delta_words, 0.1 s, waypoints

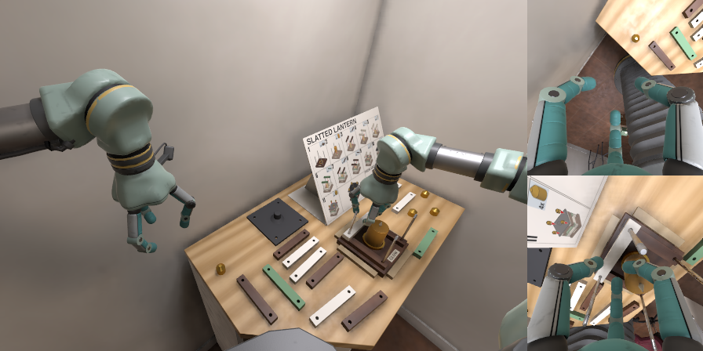R 299 507 464, -4 100 6, 65 7 -75, 29, tips 0 -28 147, 15 12 145, -15 12 145. L -196 352 290, 0 100 0, 93 0 36, 63, tips 0 40 147, 34 -20 147, -34 -20 147. Base. Camera 605, 0 61 79, 100 0 0

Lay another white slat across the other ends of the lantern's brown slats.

R left 3 up 110 away 4 tipaway 0 open 14t500497500i509503501m491503501 L right 0 tipaway 0 open 1t500501500i500500500m500500500 B500500500
